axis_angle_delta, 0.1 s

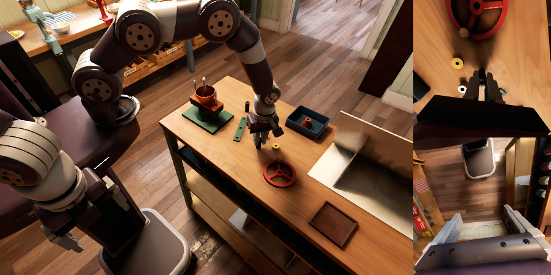R 286 -9 265, 0 0 -100, 0 100 0, 94. L 328 532 46, 0 1 -100, -63 -77 -1, 17. Base. Camera 579 22 693, -48 46 -75, 75 66 -7

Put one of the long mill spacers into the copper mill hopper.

right position: 0.0 0.0 0.0; rotation: 0.74 -0.68 -0.02 0.1
left position: -0.2 0.0 1.4; gripper: 0.0
